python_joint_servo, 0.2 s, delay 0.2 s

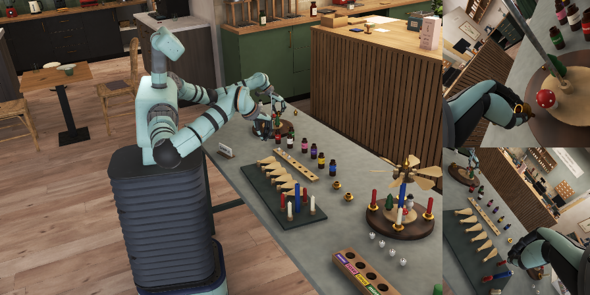R joints 2 94 31 117 127 -88 32, 412 -373 303, 0 0 -100, 91 42 0, 0, tips 12 36 104, 18 44 105, 3 41 105. L joints 45 44 -3 66 81 -85 -1, 628 388 70, 0 0 -100, -91 41 0, 14, tips 13 -26 104, 18 -52 106, 3 -52 105. Torso joints 227. Base. Camera 203 -1643 928, 4 89 -45, 99 -9 -10
right.servo_j([0.040, 1.640, 0.548, 2.034, 2.219, -1.529, 0.560])
right.gripper.move(0.000)
right.move_thumb(0.012, 0.036, 0.104)
right.move_index(0.018, 0.044, 0.105)
right.move_middle(0.003, 0.041, 0.105)
left.servo_j([0.794, 0.762, -0.056, 1.152, 1.421, -1.483, -0.017])
left.gripper.move(0.014)
left.move_thumb(0.013, -0.026, 0.104)
left.move_index(0.018, -0.052, 0.106)
left.move_middle(0.003, -0.052, 0.105)
torso.move(0.227)
base.move(0.000, 0.000, 0.000)

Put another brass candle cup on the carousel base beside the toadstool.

right.move_thumb(0.013, 0.040, 0.103)
right.move_index(0.018, 0.042, 0.104)
right.move_middle(0.003, 0.040, 0.104)
left.servo_j([0.788, 0.757, -0.057, 1.151, 1.415, -1.473, -0.023])
left.gripper.move(0.000)
left.move_thumb(0.014, -0.039, 0.100)
left.move_index(0.017, -0.042, 0.102)
left.move_middle(0.003, -0.048, 0.104)
